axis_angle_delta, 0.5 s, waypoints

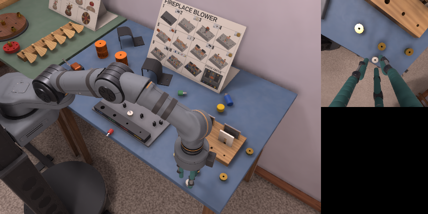R 246 -613 45, 0 0 -100, 96 -26 0, 39. Base. Camera -144 -841 940, 49 43 -76, 62 -78 -3

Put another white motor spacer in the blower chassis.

position: 0.0 -0.3 -2.3; rotation: 0.92 0.39 0.10 0.5
